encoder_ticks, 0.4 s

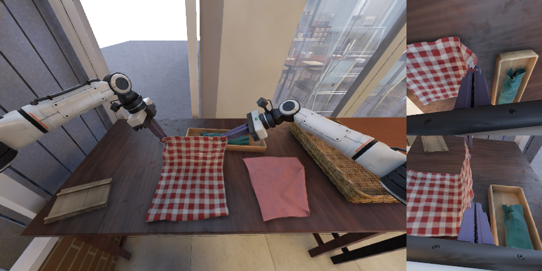R joints 70 39 -69 70 120 -62 115, 596 -89 156, 13 80 -58, 99 -16 0, 2. L joints 84 36 -79 70 98 -80 -58, 595 167 154, 9 -36 -93, 100 1 9, 2. Torso joints 362. Base. Head 0 40. Camera 155 0 540, 77 0 -64, 0 -100 0
2839,2490,1263,2845,3412,1345,3360,2,3009,2457,1155,2843,3163,1135,1388,2,362,0,0,2048,2047,2503

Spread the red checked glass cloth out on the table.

2859,2492,1234,2842,3435,1353,3354,0,3012,2457,1155,2844,3164,1132,1389,0,359,0,0,2048,2047,2502
